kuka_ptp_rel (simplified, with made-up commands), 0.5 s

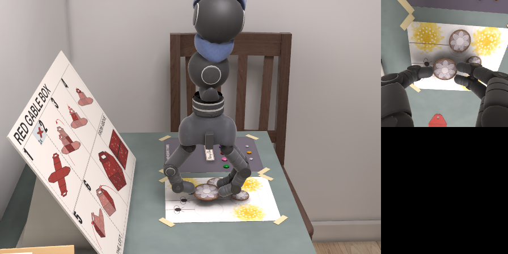R joints -48 130 19 114 -48 9 2, 642 -481 824, -1 0 -100, -76 65 1, 45, tips 0 -35 159, 15 32 160, -15 33 160. Torso joints 638. Base. Camera 1353 212 1426, -63 -66 -42, -73 69 1

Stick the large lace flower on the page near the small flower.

PTP_REL {A1 -1.99, A2 1.37, A3 1.14, A4 -0.68, A5 0.92, A6 -0.24, A7 1.18}
GRIP(29.8)
